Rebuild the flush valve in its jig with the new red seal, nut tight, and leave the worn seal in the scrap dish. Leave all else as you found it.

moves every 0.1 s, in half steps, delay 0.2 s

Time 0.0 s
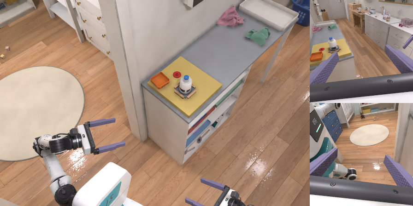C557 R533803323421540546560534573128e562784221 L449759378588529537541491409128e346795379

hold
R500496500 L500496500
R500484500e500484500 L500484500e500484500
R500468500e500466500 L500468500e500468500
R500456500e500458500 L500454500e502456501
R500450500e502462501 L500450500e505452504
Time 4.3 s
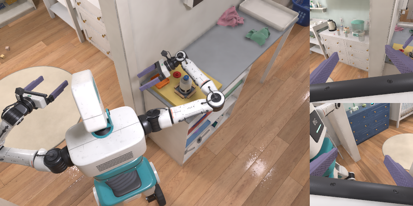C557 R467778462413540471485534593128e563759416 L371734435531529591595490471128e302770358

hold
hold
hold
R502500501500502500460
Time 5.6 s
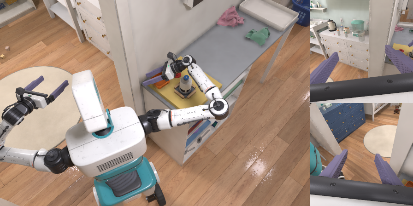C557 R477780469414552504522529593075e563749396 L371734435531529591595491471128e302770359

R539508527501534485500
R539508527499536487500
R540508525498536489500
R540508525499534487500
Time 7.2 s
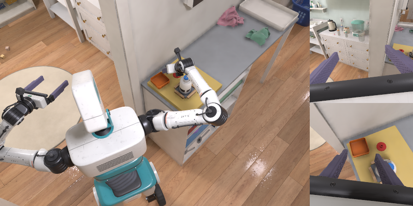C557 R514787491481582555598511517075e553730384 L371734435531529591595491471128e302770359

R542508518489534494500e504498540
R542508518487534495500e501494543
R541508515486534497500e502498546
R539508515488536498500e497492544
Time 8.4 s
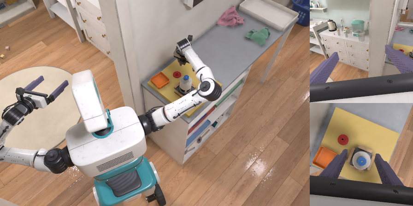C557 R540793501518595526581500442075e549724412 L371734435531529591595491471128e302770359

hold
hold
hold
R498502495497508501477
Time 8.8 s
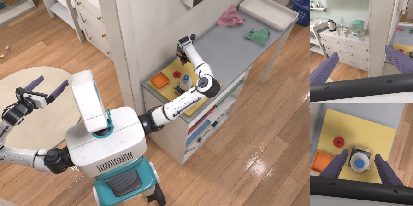C557 R541794502519595524579500439075e548724413 L371734435531529591595491471128e302770359

R493506489494518504500
R490512488493526508500
R488516485489532511500
R489518483489534513500
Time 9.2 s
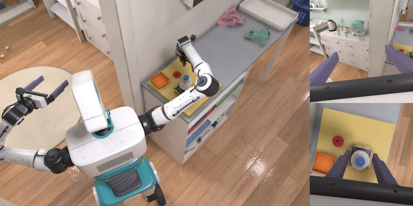C557 R539796499518597517569500428052e547723415 L371734435531529591595491471128e302770359

R488520485491534514500
R490522486491534512500
R492524488493534512500
R493526491494534515500
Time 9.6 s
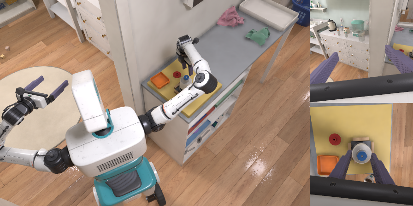C557 R537800496512599507550500414052e546723419 L371734435531529591595491471128e302770359

R495526492494534515500
R498526495495532513500
R498526499496524511500
R500530500498514506500
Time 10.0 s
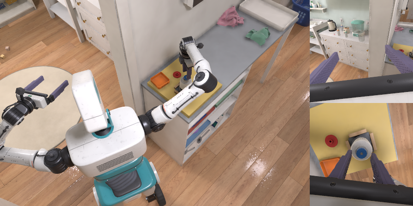C557 R536805495503600501527500404052e547725421 L371734435531529591595491470128e302770359

R500534500
R498522499
hold
hold
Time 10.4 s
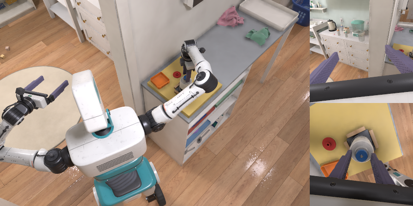C557 R536811495500600500520500402052e548727422 L371734435531529591595491471128e302770359

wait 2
R500500500500500500460
R500500500500500500460
R500500500500500500460
hold
R500500500500500500460
R502500501500500500490
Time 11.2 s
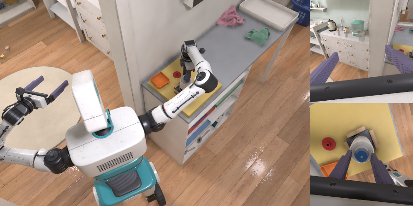C557 R536811495500600500521500402033e548727422 L371734435531529591595491471128e302770359

R502500501500476500490
R500500500500436500490
R500500500500408500500
R499500502500400500500
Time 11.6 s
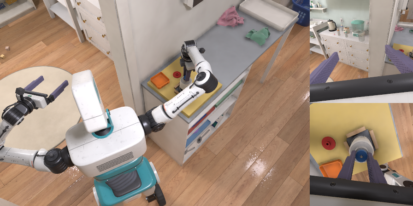C557 R536811494500600500534500406031e549729422 L371734435531529591595491471128e302770359

R499500502500400500500
R499500502500398500500
R500500500501398503500
R500502500501400503500
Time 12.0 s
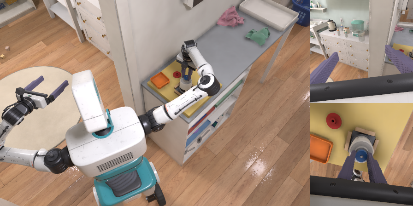C557 R536811494501600500593499464031e553736422 L371734435531529591595491470128e302770359

R499500502500400500500
R497500501500398500500
R497500501500398500500
R498500499499400502500
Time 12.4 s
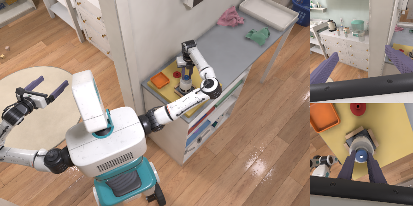C557 R536811495500600500595500530031e556742422 L371734435531529591595491470128e302770359

R500502500499400502500
R500502500499398502500
R498500499500398500500
R498500499500400500500
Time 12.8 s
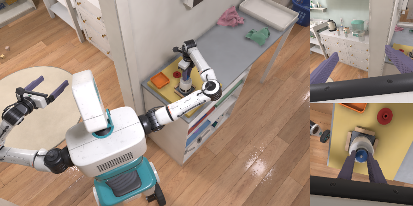C557 R536811495500600500547500588031e558747423 L371734435531529591595491470128e302770359

R498502499499400502500
R498502499499398502500
R498500499500398500500
R498500499500400500500
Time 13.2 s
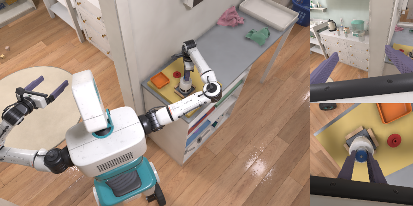C557 R536811495500600500473500596031e559750423 L371734435531529591595491470128e302770359

R498500499500400500500
R498502499498398499500
R500502500498422499500
R500502500499462502500
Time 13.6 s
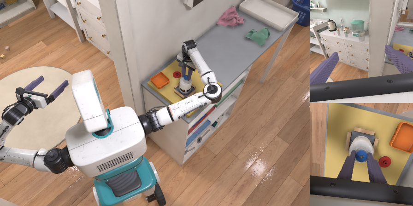C557 R536811495501600500413500550031e559753424 L371734435531529591595491471128e302770359

hold
hold
R498500499500500500511
hold
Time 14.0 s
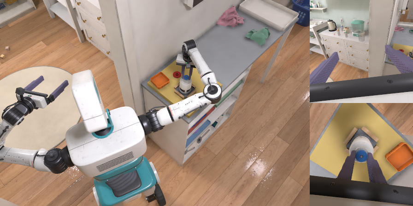C557 R536811495500600500403500525031e559753424 L371734435531529591595491471128e302770359

hold
hold
hold
hold
R502500501500508500500
